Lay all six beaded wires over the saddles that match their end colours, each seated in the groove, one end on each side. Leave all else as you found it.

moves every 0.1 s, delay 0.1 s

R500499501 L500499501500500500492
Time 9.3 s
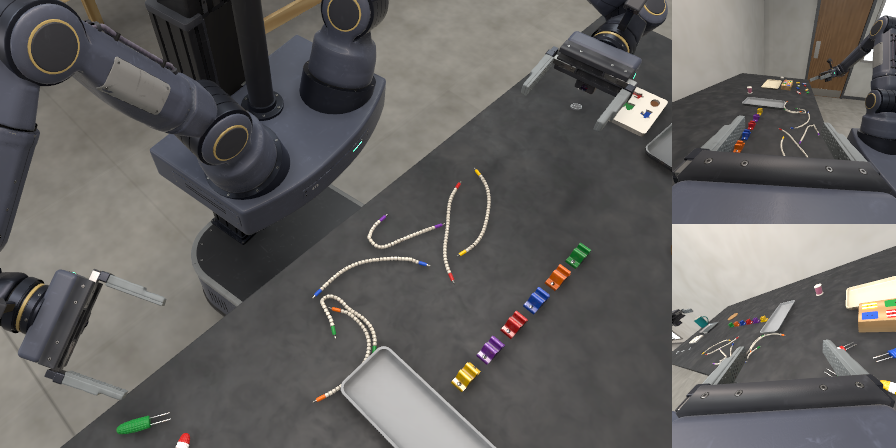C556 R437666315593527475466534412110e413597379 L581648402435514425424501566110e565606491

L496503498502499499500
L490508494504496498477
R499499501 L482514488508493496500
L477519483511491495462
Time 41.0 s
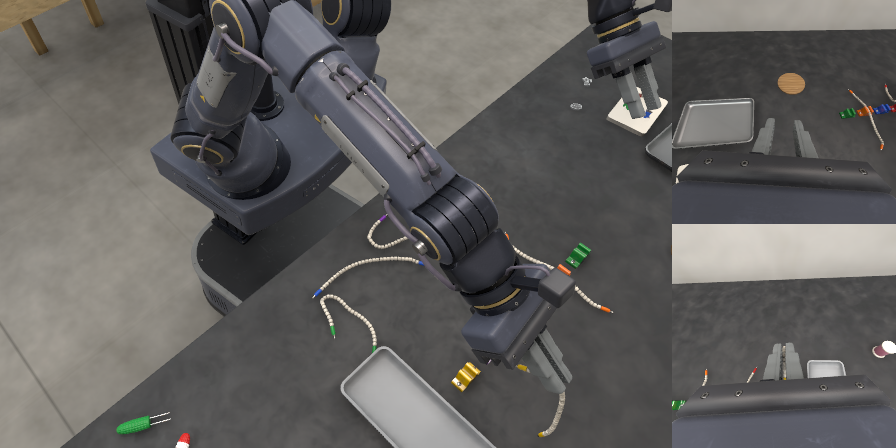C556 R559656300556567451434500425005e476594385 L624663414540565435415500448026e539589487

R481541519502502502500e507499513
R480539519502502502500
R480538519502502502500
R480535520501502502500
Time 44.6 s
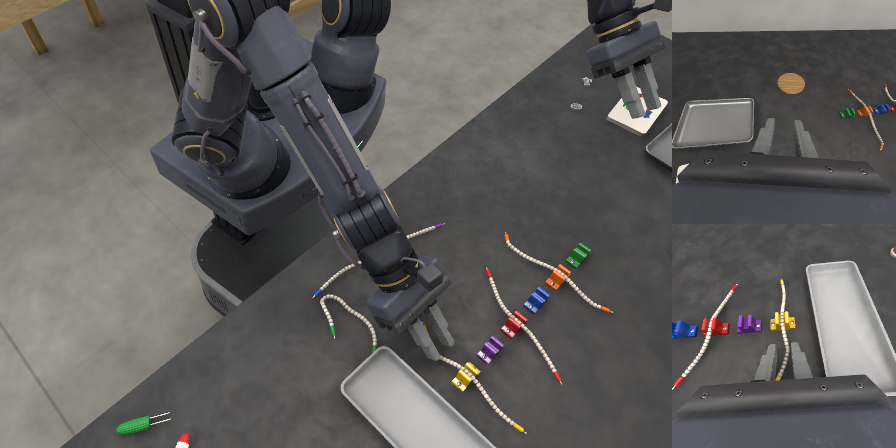C556 R535694325548573451428500430020e470591388 L624663414540565435415500448026e539589487

hold
hold
hold
R498489502
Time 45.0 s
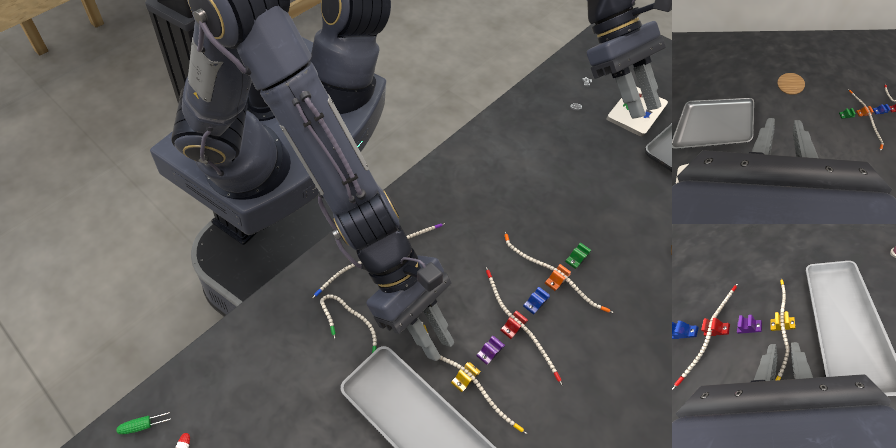C556 R535694325548573451428500430020e470591388 L624663414540565435415500448026e539589487

R497479505500498500500
R496472511500495500500
R493472517500492500503
R491478523500487501500
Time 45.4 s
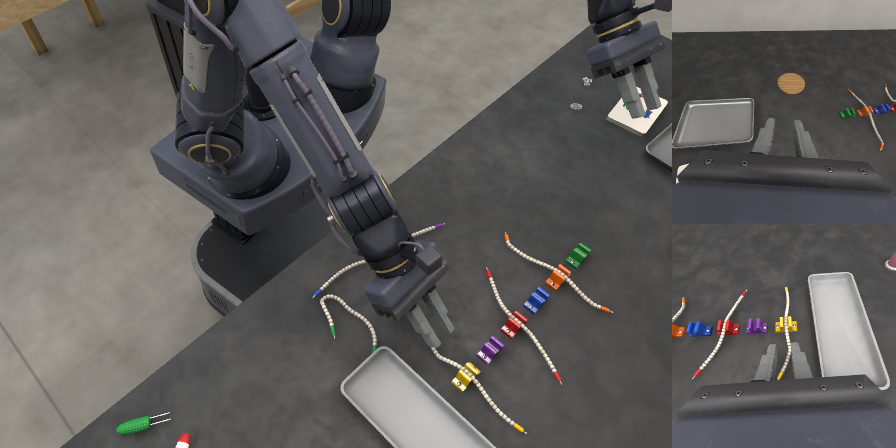C556 R534685328550573453432500427020e467588394 L624663414540565435415500448026e539589487

R490487527500484501505
R489493530501483501500
R488497533501482501504
R488499535500482501500
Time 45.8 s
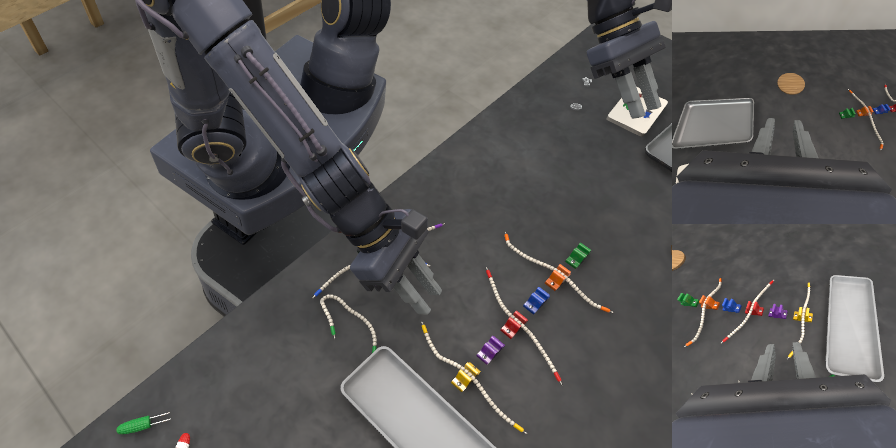C556 R531680338557574464447500415025e451585395 L624663414540565435415500448026e540589487

R486502536500482501500
R487505535501482501500
R487507534501482501500
R488508532501483501500
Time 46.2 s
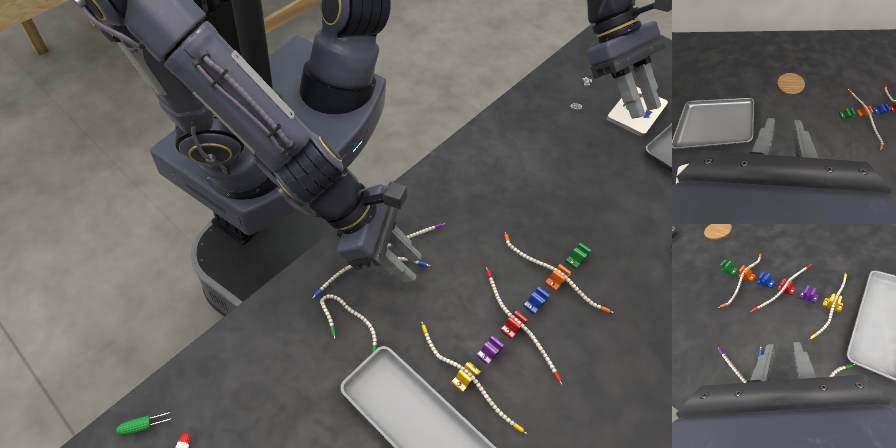C556 R526681352563575480470499405026e437585392 L624663414540565435415500448026e540589487

R489509531501484501500
R491508523501488500500
R494506517500491500500
R496503509
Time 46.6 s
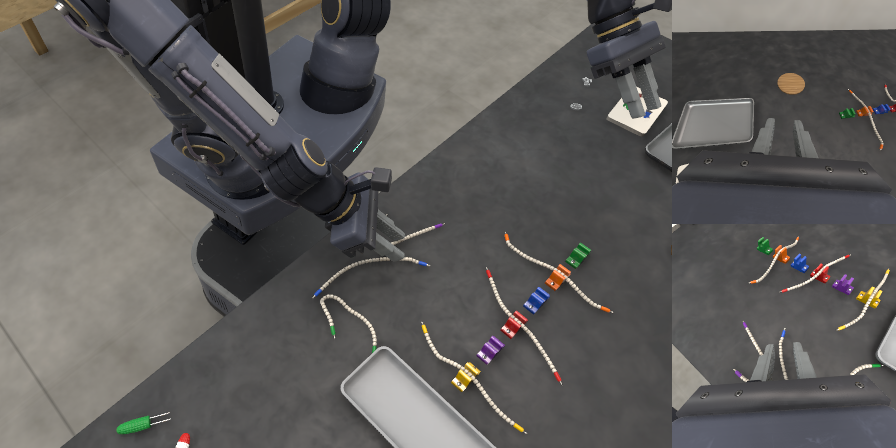C556 R522685364565575494491500400026e432586390 L624663414540565435415500448026e540589487

hold
hold
hold
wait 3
R503506501500500500492
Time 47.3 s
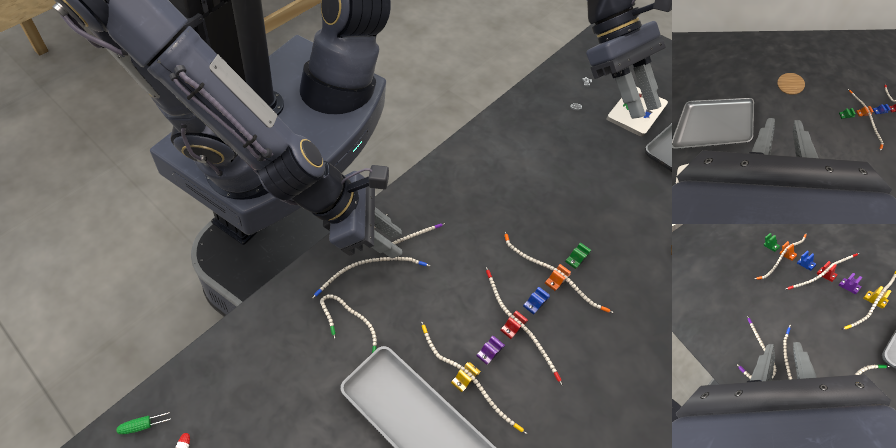C556 R521686366566575497495500400026e432587390 L624663414540565435415500448026e540589487

R506514500
R507518500
R506518500
R504516500
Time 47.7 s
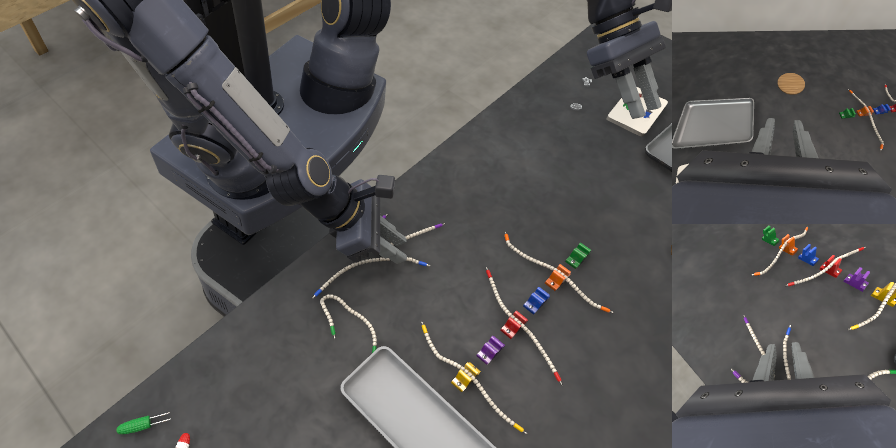C556 R523691366565576497495500400022e438586388 L624663414540565435415500448026e540589487

R501512500
R500506501
L499499501
hold
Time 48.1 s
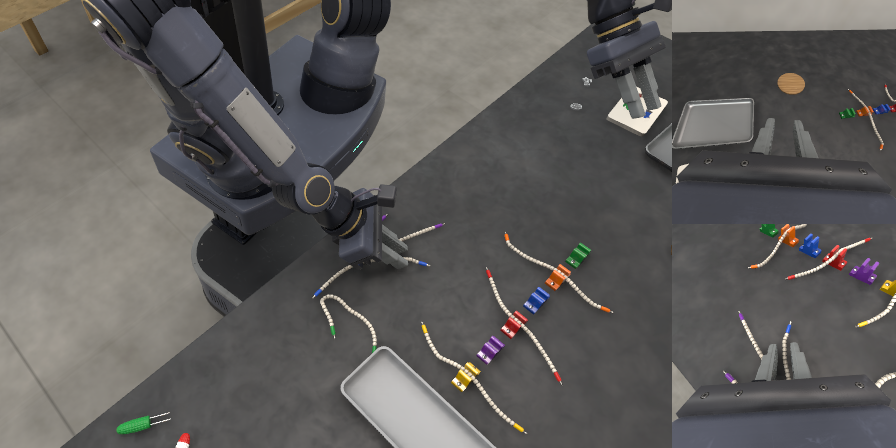C556 R524696366566575497495500400018e444588384 L624663414540565435415500448026e540589487

R500500500500500500482
hold
hold
hold
hold
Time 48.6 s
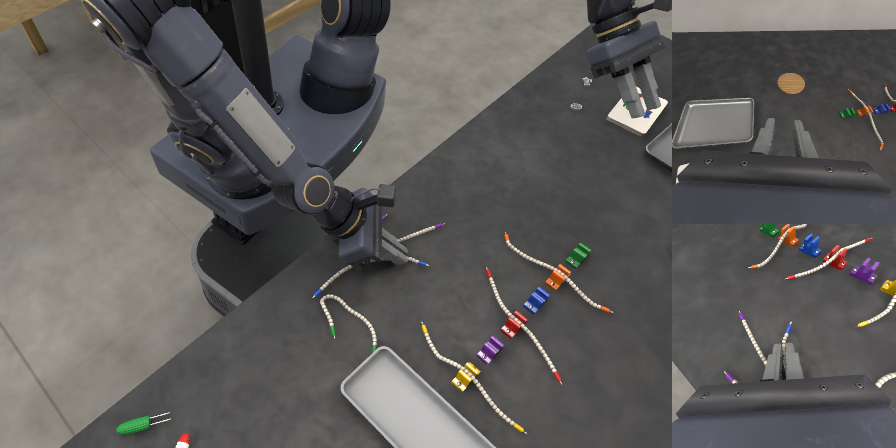C556 R524696366566575497495500400005e444588384 L624663414540565435415500448026e540589487

hold
hold
hold
R497489500
R495476500
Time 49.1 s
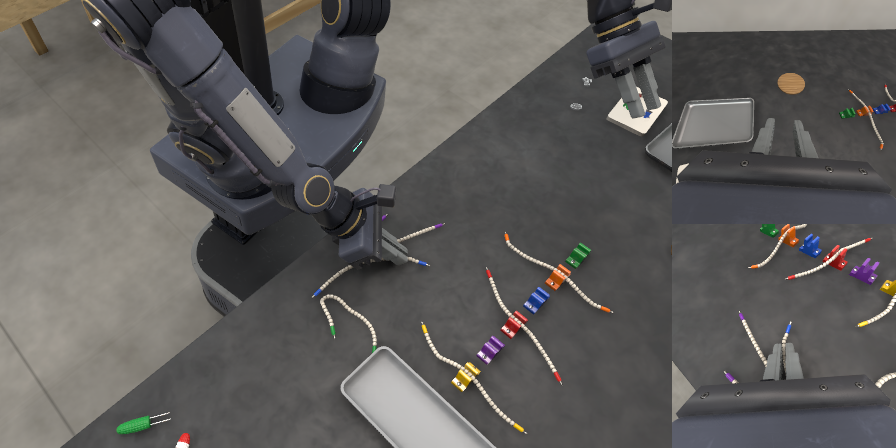C556 R524696366565576497495500400005e444588384 L624663414540565435415500448026e540589487

R494468500500501499500
R493469501
R493470501500502499500
R493468501500502499500
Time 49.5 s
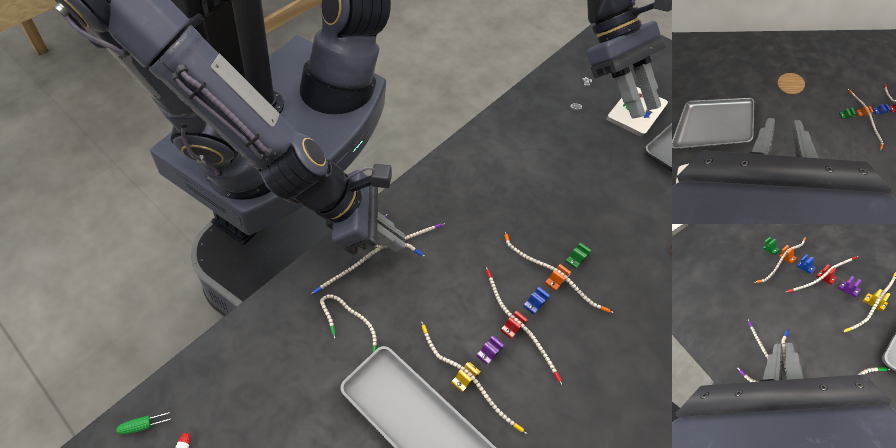C556 R522684366566575496495500400005e432587390 L624663414540565435415500448026e540589487

R494462500500502499500
R496457500500502499500
R503458499500503499500
R513463499500502499500
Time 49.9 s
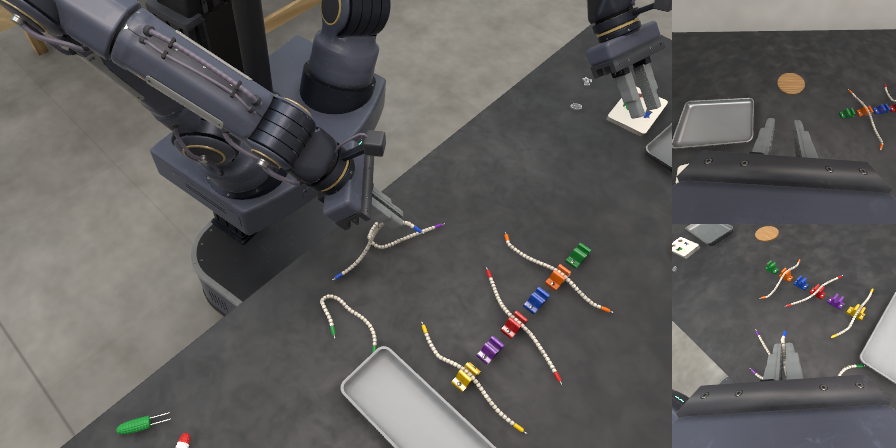C556 R520668366567574494492500400005e416590393 L624663414540565435415500448026e540589487

R524469499500502499500
R534475500500502499500
R544480500500502498500
R547484499500502498500
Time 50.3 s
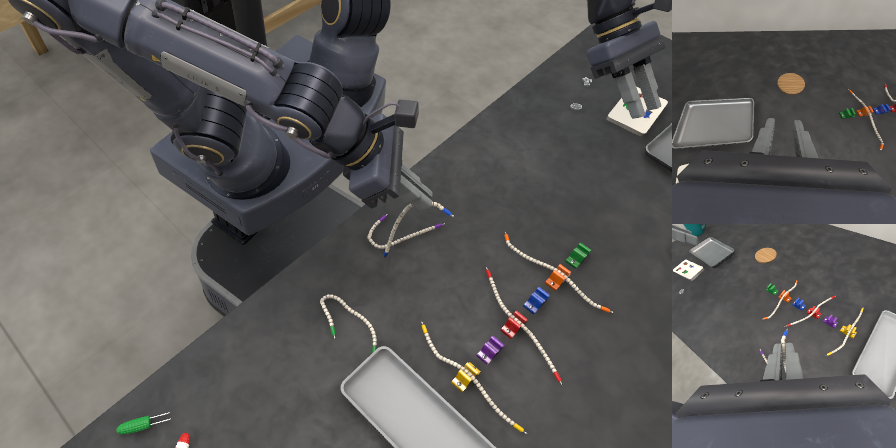C556 R531656365568573492488500401005e419589393 L624663414540565435415500448026e540589487

R539491499500504498500
R530496499499505498500
R526499499499506498500e528496503
R527501499500506499500e533494512
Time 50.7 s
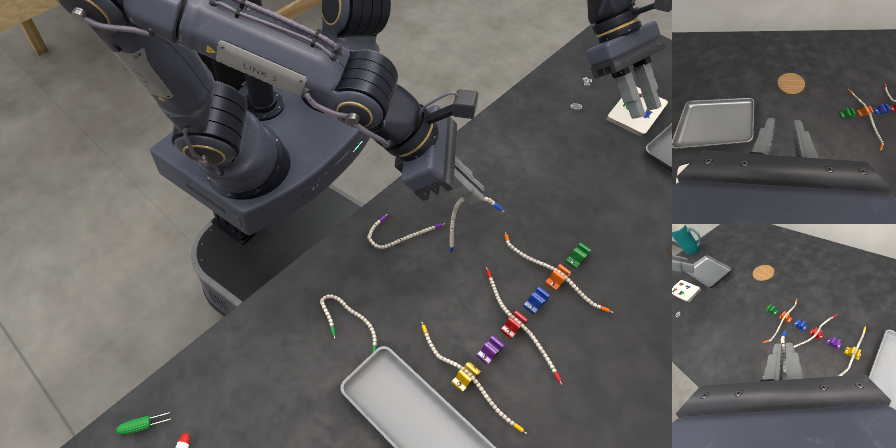C556 R547653364569572488483500402005e434586390 L624663414540565435415500448026e540589487

R531505498500507499500e542493521
R533511495499509498500e549495525
R531518491499510499500e550499525
R525525487499510499500e549503522
